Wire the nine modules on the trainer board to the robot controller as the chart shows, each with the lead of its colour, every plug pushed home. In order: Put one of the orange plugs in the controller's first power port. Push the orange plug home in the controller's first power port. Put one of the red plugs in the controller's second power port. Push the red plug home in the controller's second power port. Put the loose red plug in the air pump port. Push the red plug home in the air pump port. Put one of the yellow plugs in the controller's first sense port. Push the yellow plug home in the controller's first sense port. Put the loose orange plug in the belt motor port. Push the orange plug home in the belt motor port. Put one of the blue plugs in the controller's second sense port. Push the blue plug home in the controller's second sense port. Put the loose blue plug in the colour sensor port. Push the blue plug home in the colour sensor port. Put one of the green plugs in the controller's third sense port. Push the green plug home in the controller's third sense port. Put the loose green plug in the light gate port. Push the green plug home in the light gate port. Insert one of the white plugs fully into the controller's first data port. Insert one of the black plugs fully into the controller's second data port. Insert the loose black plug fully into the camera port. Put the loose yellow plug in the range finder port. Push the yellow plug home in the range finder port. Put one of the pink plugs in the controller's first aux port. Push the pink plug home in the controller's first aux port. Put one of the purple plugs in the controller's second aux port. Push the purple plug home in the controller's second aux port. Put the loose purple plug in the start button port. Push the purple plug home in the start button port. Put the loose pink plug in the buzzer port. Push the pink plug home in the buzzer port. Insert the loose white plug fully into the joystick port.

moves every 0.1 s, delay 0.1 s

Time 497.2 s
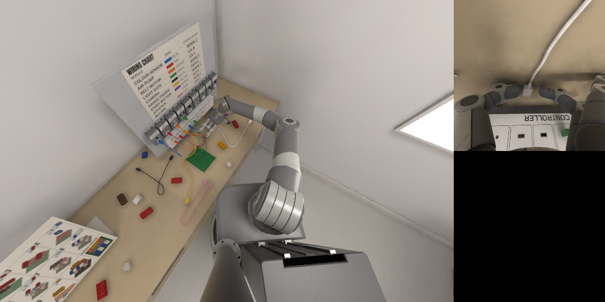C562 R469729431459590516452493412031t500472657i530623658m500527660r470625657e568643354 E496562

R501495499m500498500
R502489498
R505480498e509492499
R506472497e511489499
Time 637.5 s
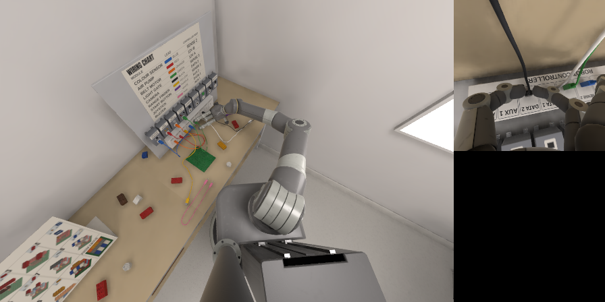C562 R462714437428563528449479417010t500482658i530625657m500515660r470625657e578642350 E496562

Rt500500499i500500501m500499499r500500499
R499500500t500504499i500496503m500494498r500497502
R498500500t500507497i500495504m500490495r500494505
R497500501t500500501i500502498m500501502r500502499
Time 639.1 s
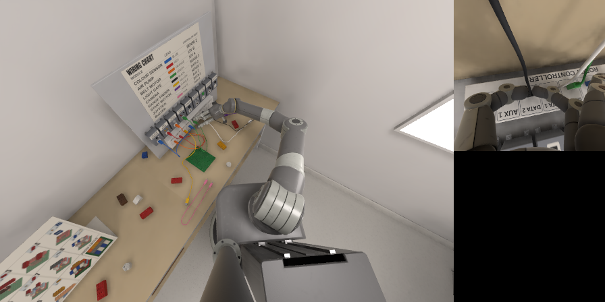C562 R460714439428563529449479417005t500486655i530620661m500514660r470622659e575642351 E496562

R498499500500499500500i500492506m500491495r500492506
Rt500502501i500492506m500493496r500492506
R499499501t500501501i500492505m500495497r500492506
Rt500500502i500494504m500496498r500492505
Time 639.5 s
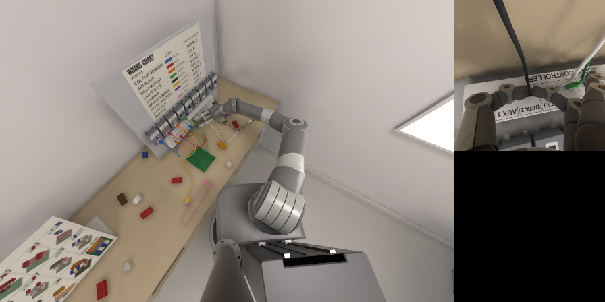C562 R460714439427563528449479416004t500486655i530611668m500513660r470613666e575642351 E496562

Ri500499501
Rt500499502i500500499m500497499r500499501
R499499500t500498502i500501499m500498499r500502499
R501498499t500494502i500507495m500503499r500508495
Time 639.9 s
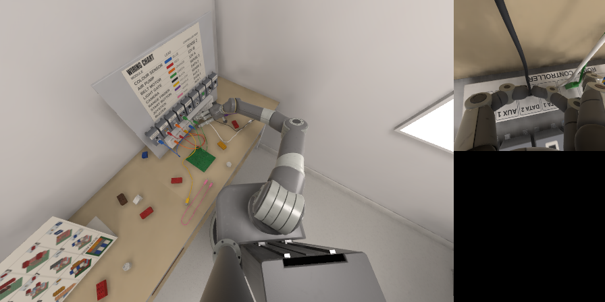C562 R460714439427563528449479416004t500486656i530607670m500514661r470608670e575642351 E496562

R505493496t500489503i500514490m500509500r500511492e508498497
R512487491t500489503i500513490m500511500r500511491
R521480486t500492500i500510492r500508493
R529473482r500507494
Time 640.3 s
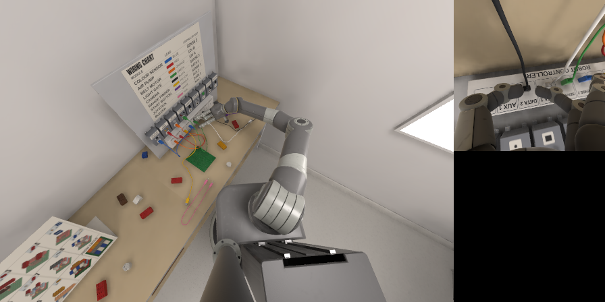C562 R464710436427563528449479416023t500476659i530621660m500522660r470619662e580640350 E496562

R535466478
R538463475t500499500
R540462474499500500500e540475472
R541464476498501499500e537474470
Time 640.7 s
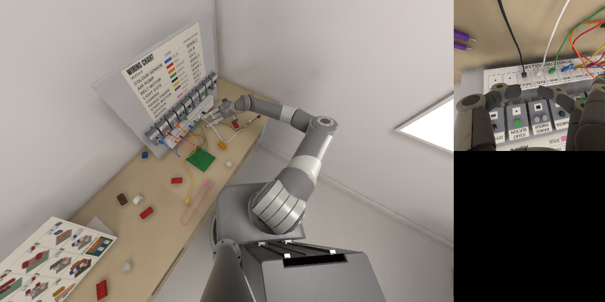C562 R479695426428563529449479417028t500473657i530623658m500525660r470625657e596628342 E496562

R544468481497504496500
R548474487495509493500i500502498e523455475
R551483494492514489500e513448481
R555491501488519487500e500440489
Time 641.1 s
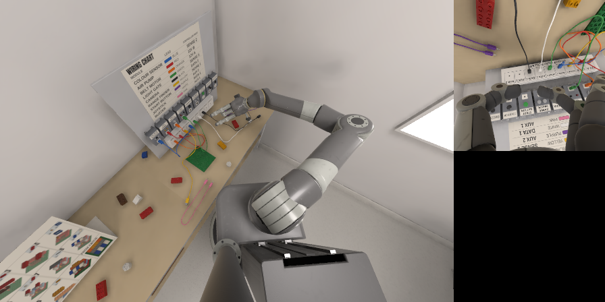C562 R500682419436570533438480424028t500473658i530623658m500525660r470625657e610612329 E496562

R558496507486523486500e491440494
R558498509485525487500e486449497
R554500511487526490500e485462500
R547503516491527493500e487474502
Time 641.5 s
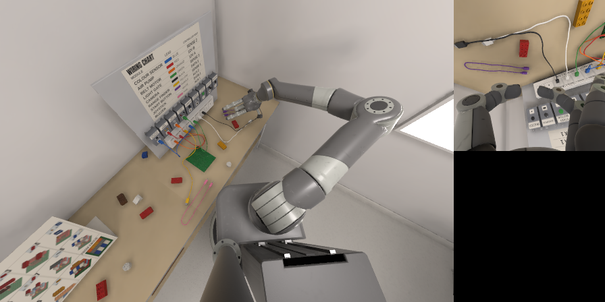C562 R525681422463586535413481454028t500473658i530623659m500525660r470625657e608588325 E496562

R539507519498527496500
R528510519504524498500
R520511519508522499500e495499505
R516511519510521499500e499508506
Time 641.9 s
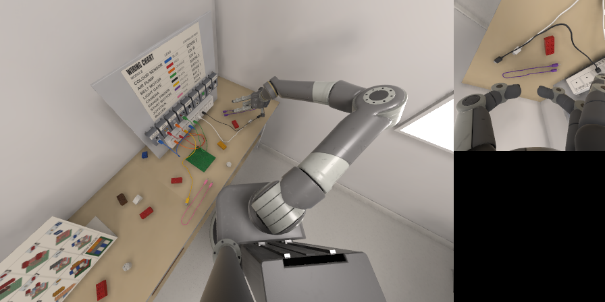C562 R541684430481588545402484490028t500473658i530623659m500525660r470625657e604580326 E496562

R515512519510519498500e496508509
R513511519511518497500e494511512
R513515520511519497500e491515517
R515521522511520496500e487520522
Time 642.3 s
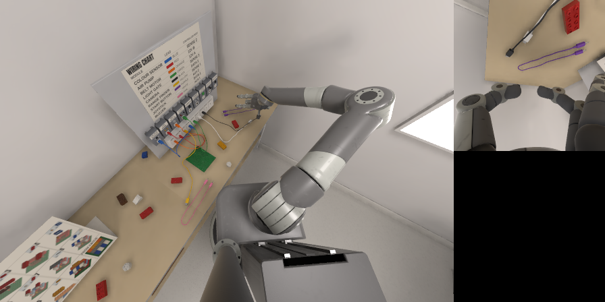C562 R548690439499580560403486517028t500473658i530623659m500525660r470625657e603584330 E496562

R514523522510517496500
R510524518507512497500
R507521512504507498500
R503517507
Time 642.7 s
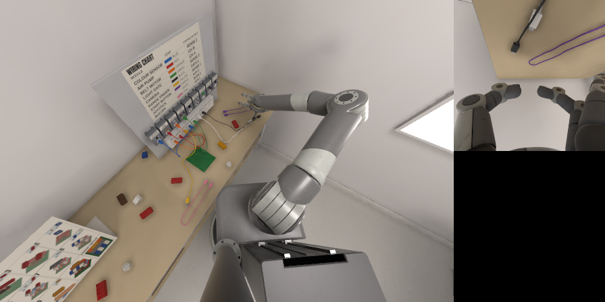C562 R554699447516573567408486537028t500473658i530623659m500525660r470625657e597594338 E496562

R501510504501500499500
hold
R500501500
hold
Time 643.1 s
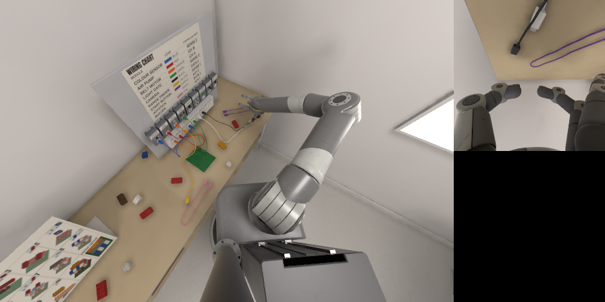C562 R554703449517572568408487537028t500473658i530623659m500525660r470625657e596598341 E496562

hold
R501505499500501500500t500501500
R501512497500502500500
R501522495500503500500
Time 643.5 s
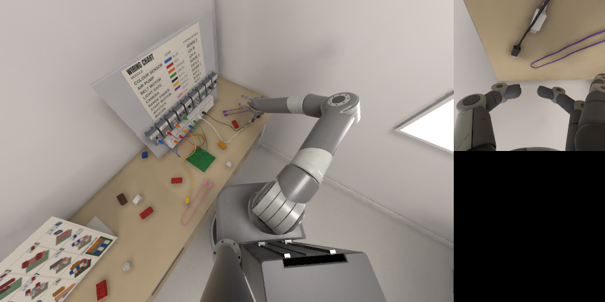C562 R555705449518572567409487538028t500473658i530623659m500525660r470625657e596598341 E496562

R502531493500504500500e499523505
R502536493501505499500e498530506
R503537494501505499500
R504532497500504500500
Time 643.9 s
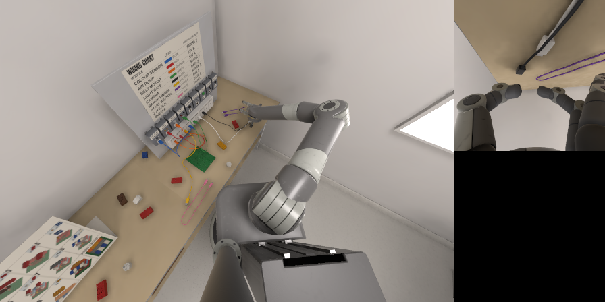C562 R555719446523571566411487544027t500474658i530623659m500525660r470625657e595608343 E496562

R505524501500503500500
R504515503
R502508504
R502504503
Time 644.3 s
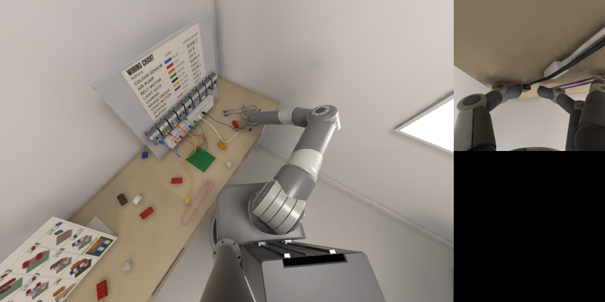C562 R557729446525571565413487547027t500474658i530623659m500525660r470625657e593617345 E496562

R501503501
Rt500499501
hold
Ri500502498
hold
Rt500502501m500496500
Rt500503501m500495500
Rt500504501m500495500
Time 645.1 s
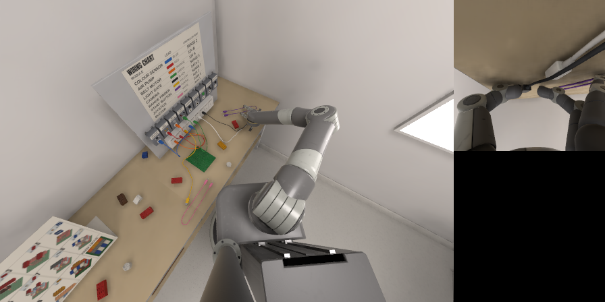C562 R558729447525571565413487547026t500475657i530623659m500524660r470625657e592617346 E496562

Rm500495500
Rt500503501m500495500
Rm500495500
Rt500503500m500495500
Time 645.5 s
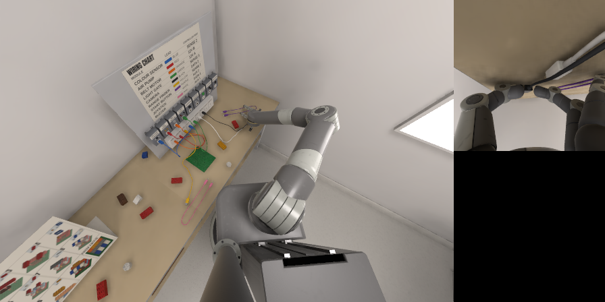C562 R558729447525571566413487547015t500479658i530623659m500517660r470625657e593617346 E496562

Rt500504500m500495500
Rt500499500m500499499
Rt500505497i500500499m500490493r500498502
Rt500511494i500497503m500480487r500495505
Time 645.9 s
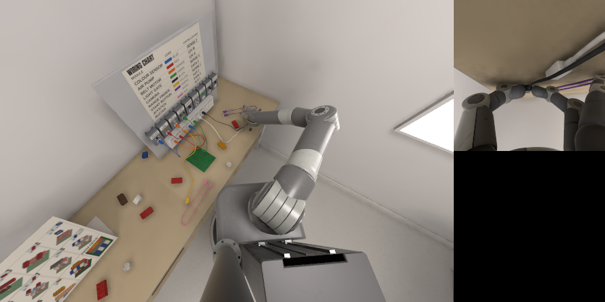C562 R558729447525571566413487547010t500481658i530623659m500514661r470625657e593617346 E496562

Rt500516490i500493506m500474482r500492507
Ri500491507r500492507
Rt500518489i500490508m500473482r500492506
Rm500474483r500492506
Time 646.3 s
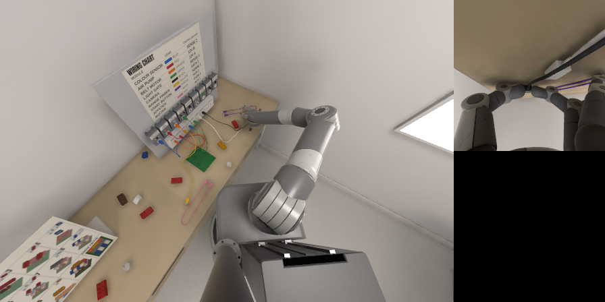C562 R558729447525571566413487547010t500480658i530619662m500513659r470617663e593618345 E496562

Ri500491507r500493505
Ri500490507r500494504
Rr500498502
Rr500498501
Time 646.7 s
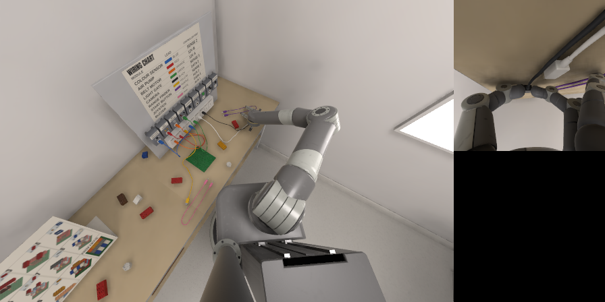C562 R557729447524571566413486547009t500480659i530616664m500513660r470608670e593618345 E496562

R502501500
R503498500r500500499
R502494499
R501490499
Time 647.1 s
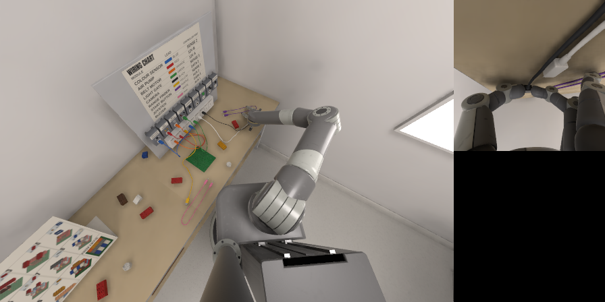C562 R557728447523571566413485547009t500480659i530610669m500513660r470602674e594617345 E496562

R500486500
R500483501t500517489i500503498m500476485r500505497e501490499
R500483500t500514491i500502498m500481489r500504497e502490498
R500485500t500511493i500502499m500486492r500503498
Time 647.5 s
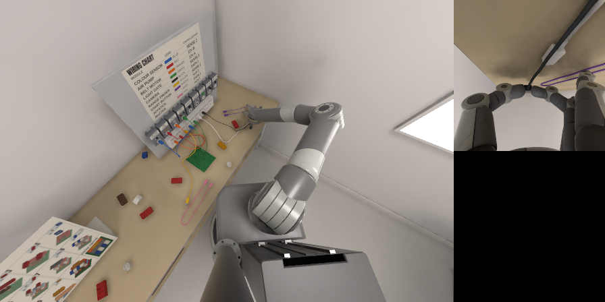C562 R558722447525571566413487547009t500480659i530603673m500513660r470602674e594612344 E496562

R500491500t500509494i500503498m500487493r500503498
Ri500505497r500505497
hold
hold
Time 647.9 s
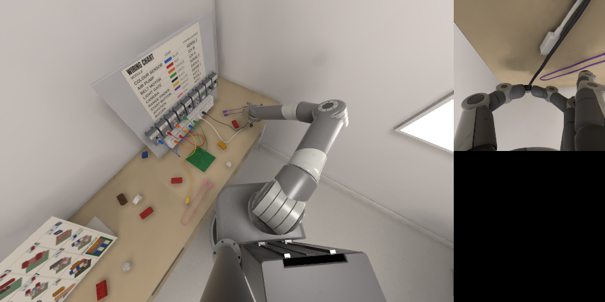C562 R558718447525571566413487547009t500480658i530603673m500513661r470603674e594609344 E496562

Ri500506496r500506496
Ri500506496r500506496
Ri500506496r500506496
Ri500506495r500506496
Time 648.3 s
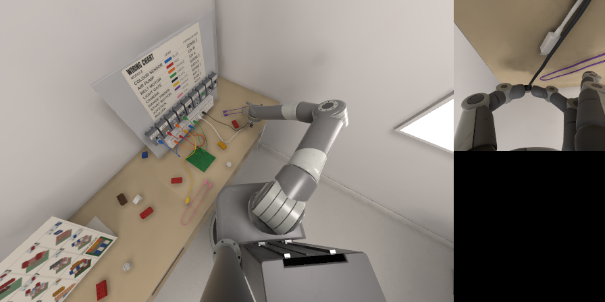C562 R558718447525571566413487547009t500480658i530609669m500513661r470609670e594609344 E496562

Ri500506495r500506495
Ri500506495r500506495
Ri500506495r500506495
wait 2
R498495497500499500500
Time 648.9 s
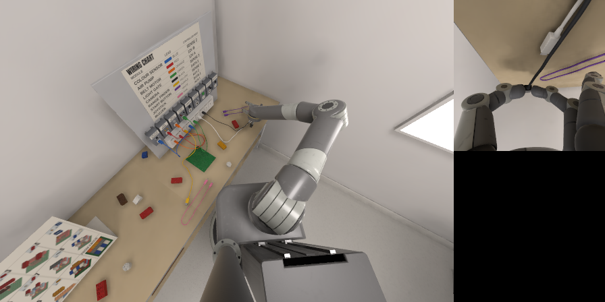C562 R558718447525571566413487547009t500480658i530612667m500513661r470614666e594609344 E496562

R496488493500498500500
R493477487500496500500
R490469481500494500500
R487461476500493500500e511466483
